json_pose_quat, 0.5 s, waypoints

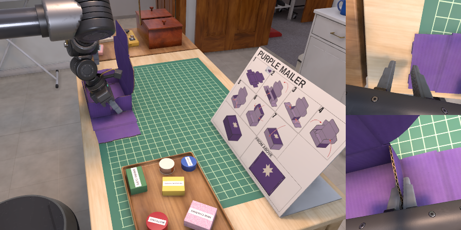R 530 -143 18, 44 -8 -90, -18 -98 0, 3. L 582 252 47, 1 1 -100, -32 -95 -1, 31. Base. Camera 259 -1010 624, 41 70 -58, 86 -50 0
{"right": {"position": [0.530, -0.143, 0.018], "rotation": [0.021, 0.970, -0.090, 0.227], "gripper": 0.003}, "left": {"position": [0.582, 0.252, 0.047], "rotation": [0.003, -0.987, 0.162, -0.003], "gripper": 0.031}, "base": [0.000, 0.000, 0.000]}

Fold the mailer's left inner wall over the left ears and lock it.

{"right": {"position": [0.531, -0.143, 0.006], "rotation": [0.019, 0.969, -0.088, 0.232], "gripper": 0.004}, "left": {"position": [0.585, 0.251, 0.046], "rotation": [0.001, -0.987, 0.159, 0.000], "gripper": 0.022}, "base": [0.000, 0.000, 0.001]}
